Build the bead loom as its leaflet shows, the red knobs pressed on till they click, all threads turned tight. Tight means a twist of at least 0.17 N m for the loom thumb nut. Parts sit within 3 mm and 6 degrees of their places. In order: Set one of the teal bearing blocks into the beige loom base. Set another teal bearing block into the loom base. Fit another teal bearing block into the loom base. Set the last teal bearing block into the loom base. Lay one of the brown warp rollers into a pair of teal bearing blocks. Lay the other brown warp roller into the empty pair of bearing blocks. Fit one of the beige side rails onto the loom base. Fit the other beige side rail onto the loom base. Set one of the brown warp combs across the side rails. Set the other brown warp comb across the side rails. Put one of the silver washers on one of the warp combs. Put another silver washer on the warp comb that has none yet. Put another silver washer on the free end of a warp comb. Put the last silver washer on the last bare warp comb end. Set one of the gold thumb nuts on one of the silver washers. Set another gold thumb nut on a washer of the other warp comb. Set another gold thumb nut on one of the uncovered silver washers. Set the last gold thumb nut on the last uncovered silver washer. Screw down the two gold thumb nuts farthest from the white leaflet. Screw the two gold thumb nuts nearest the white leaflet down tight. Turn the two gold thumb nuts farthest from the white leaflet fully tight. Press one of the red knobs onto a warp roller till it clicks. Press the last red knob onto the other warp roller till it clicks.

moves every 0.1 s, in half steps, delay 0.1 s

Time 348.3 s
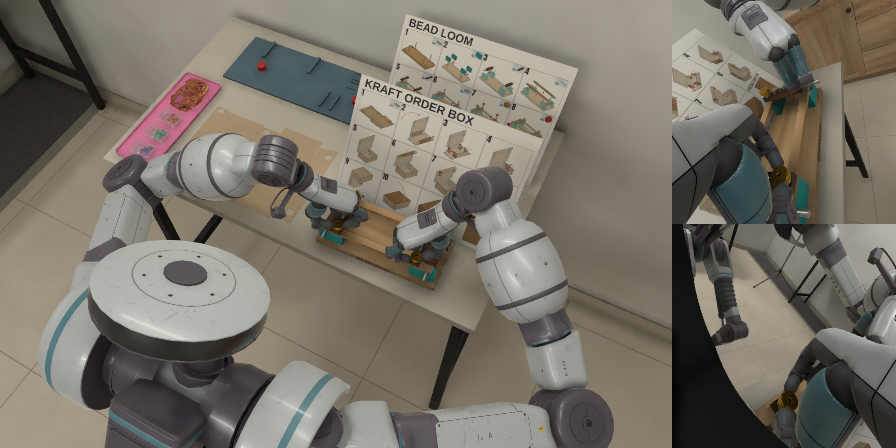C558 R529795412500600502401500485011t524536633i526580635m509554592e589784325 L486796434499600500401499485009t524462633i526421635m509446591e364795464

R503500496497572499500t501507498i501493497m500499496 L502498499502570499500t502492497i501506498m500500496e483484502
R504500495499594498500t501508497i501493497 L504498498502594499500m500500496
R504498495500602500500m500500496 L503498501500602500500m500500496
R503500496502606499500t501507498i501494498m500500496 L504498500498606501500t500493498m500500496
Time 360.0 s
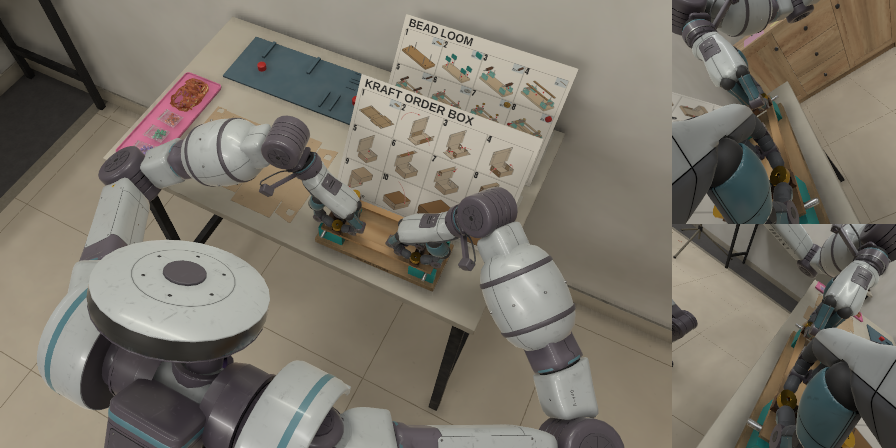C558 R529796412501600499413501550007t524540633i527579634m509554583e592781306 L486797433500600501413499549007t525461633i527422634m509446584e365789466

R499500498503586501500t500503499i500497499m500500499 L505498497500586500500t499496498i500503499m500500499
R499498498503570501500t500501500i500499500m500500502 L504498498501570502500t500499500i501501500m500500502
R500500500503548501500t500500499i500501500 L504498498501550502500t500501500i501500500
R500500500502526499500t501500499 Li500499499
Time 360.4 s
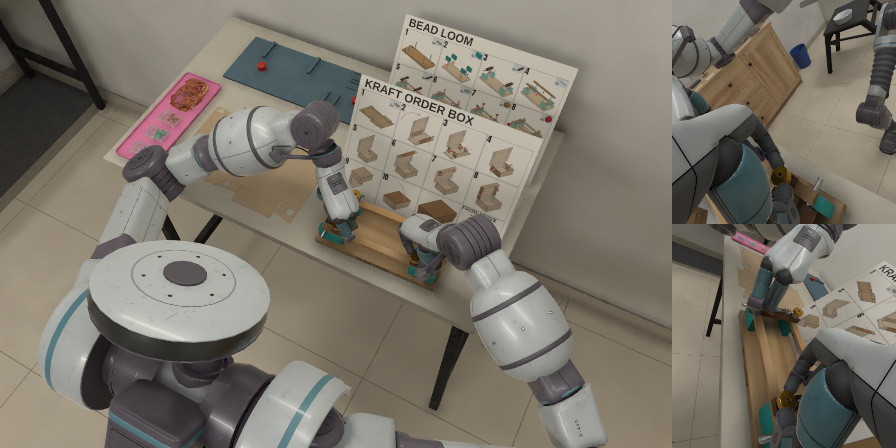C558 R529795412501600499456501590008t523538633i526579634m509554581e592776295 L487797433502600501456500590008t525462634i526421635m509446581e378790467

R498500501i500502500 L500500500501508502500t500501499
Rt501500500 L500500500i500499499
Li500499500
Ri500499500 L500500500
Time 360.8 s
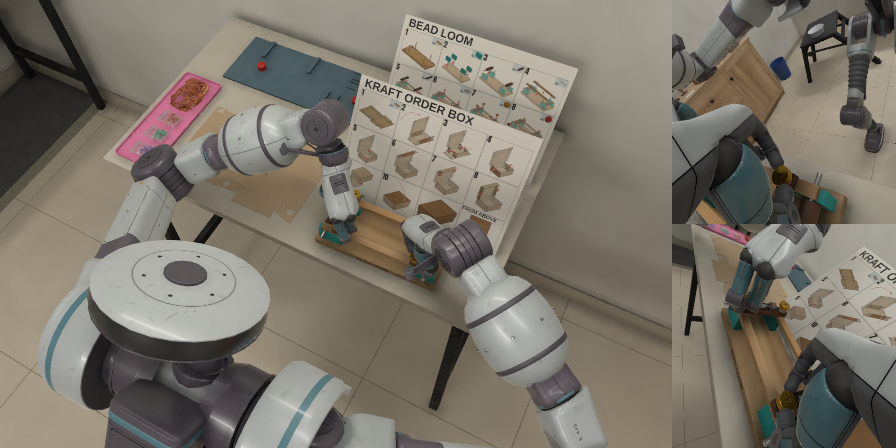C558 R529795412501600500467501594010t523537633i526580635m509554582e592775294 L487797433501600500467500594010t525464633i526420634m509446583e382790467

R498500501i500499500 L498500501
R498502501500488500500 L496500502501488502500t499500500i500501500e483494502
R498502501500456500500t501502499 L496500502499456503500
R498500501500424500500 L495500503498424501500
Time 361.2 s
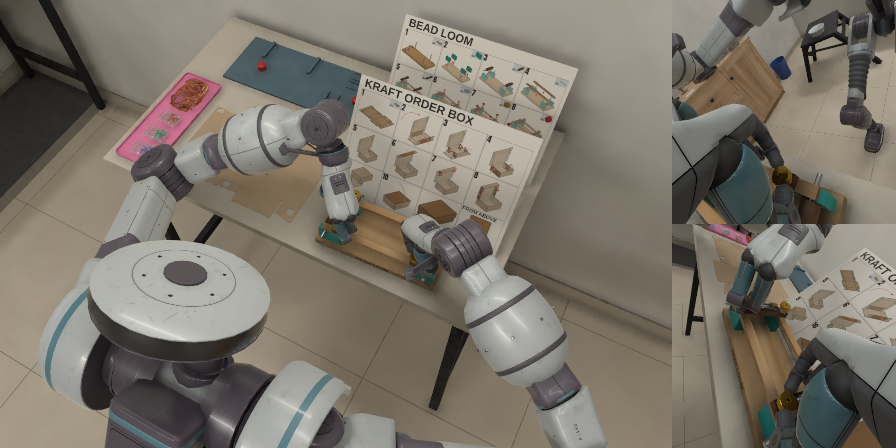C558 R529795412501600500464500593011t524536633i526580635m509554582e592776294 L487797433500600501464499593011t525464633i527420634m509446583e381789467

R497500504500408500500e499520553 L495502503499408498500
R497500504500402500500 L496500505501402497500t501500500
R499500503498400501500 L496500502499400498500
R497500504498400501500 L496502500499400498500e452508491
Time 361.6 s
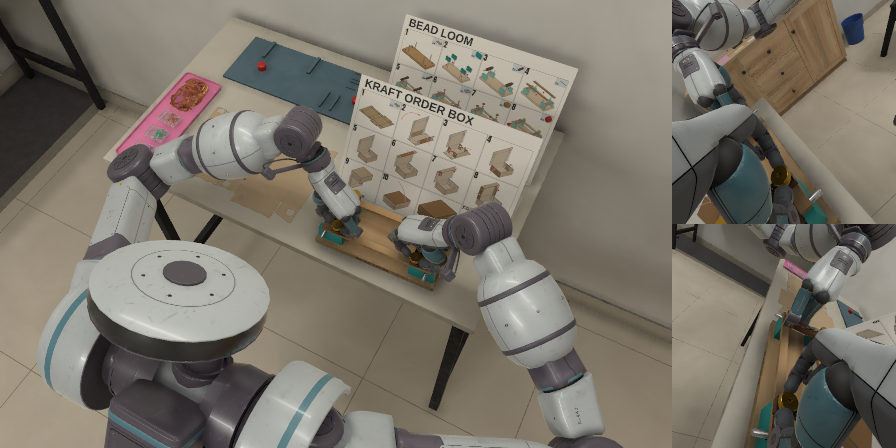C558 R529796412501600501418500558010t525537633i526580635m509554582e592779302 L486797433499600501418499557011t524464633i527420634m509446583e367788466

R496500505498400501500t500499500m500500511 L496504500501402497500t499500500i499499501m499500510e494552480
R495500503497398499500t499502499i500497499m500500509 L497502499501400497500t500497499i500502500m499500509e524564481
R496498502497428499500t500506498i501494498m500501503 L500500500501428497500t500494498i501505498m500499502
R499498503497492499500t500508498i501493498m500500496 L500498500502492499500t500492497i501507497m500500496
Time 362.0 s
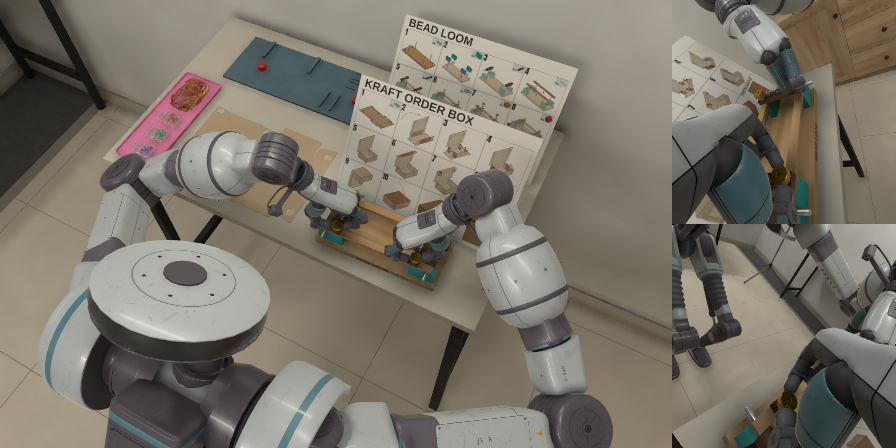C558 R528796412499600502400500491010t525536632i526579634m509554590e589786323 L486797433499600500400499491010t524464633i526420635m508446591e364795464

R502500499496552497500 L499498498502552499500t501492497
R505500497499586498500i501496499m500500496e519474408 L501498497500586500500m500500496
R505498497500600500500t500504499i500498500m500500496 L502498499500600500500i501506498m500500496e511484508
R504498498500606500500t501504499m500500496 L504498500500606500500m500500496
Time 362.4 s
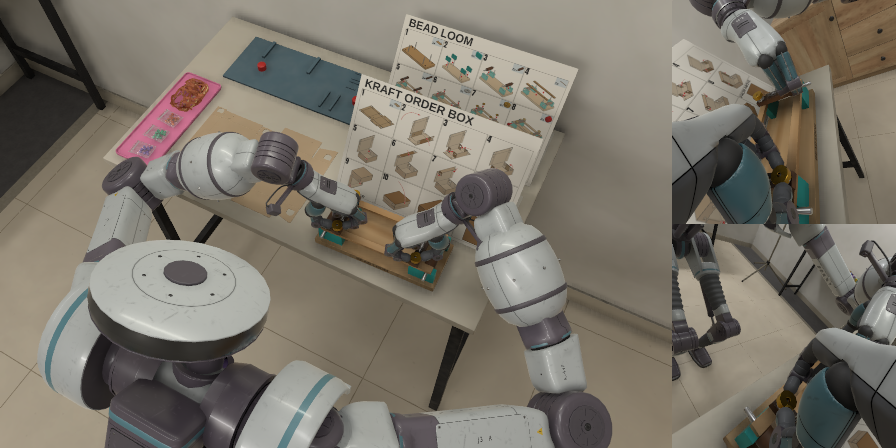C558 R528796412501600500401501511008t524538633i527577634m509554586e590784318 L485797434500600501401500511007t524461632i526421634m508446586e364796463

R503500496502606499500i500497499m500500496 L504498498500606500500i501507498m500500496
R501500497503600501500m500500496 L503498496500600500500m501500497
R499500498503590501500t501502499i500498499m500500499 L501498497500588500500t501496499i501505499m500500499
R499500498503572501500t500501500i500499500m500500502 L501498497500570500500t500499500i500501500m500500501
